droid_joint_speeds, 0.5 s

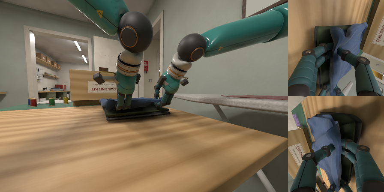R joints 124 89 -94 134 -132 60 82, 565 -213 62, 71 10 -70, -69 -9 -72, 3, tips 0 -10 143, 12 10 145, -12 10 145. L joints 154 27 -112 108 -110 74 127, 544 -50 64, 72 9 -69, 68 11 73, 2, tips 0 9 143, 12 -11 145, -12 -10 144. Torso joints 321. Base. Camera 175 -27 110, 95 -30 -6, -30 -95 0

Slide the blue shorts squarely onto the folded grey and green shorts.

[-0.05, 0.06, 0.00, 0.12, -0.13, 0.02, 0.08, 1.00, 0.000, 0.000, 0.000, 0.000, 0.000, 0.000, 0.000, 0.000, 0.000, -0.06, -0.03, 0.08, 0.07, -0.08, 0.15, 0.10, 1.00, 0.000, 0.000, 0.000, 0.000, 0.000, 0.000, 0.000, 0.000, 0.000, 0.000, 0.000, 0.000, 0.000]
